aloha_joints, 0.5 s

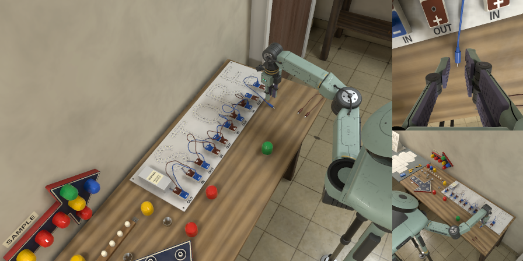R joints 77 102 -86 69 -80 101 9, 676 -409 874, -4 2 -100, -26 -96 0, 22. Torso joints 569. Base. Camera 250 716 2102, 39 -49 -78, -84 -54 -8
[1.349, 1.773, -1.493, 1.209, -1.397, 1.757, 0.149, 0.18, 0.569, 0.000, 0.000, 0.000]

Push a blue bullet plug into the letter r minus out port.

[1.347, 1.752, -1.510, 1.218, -1.412, 1.740, 0.153, 0.18, 0.569, 0.000, 0.000, 0.000]
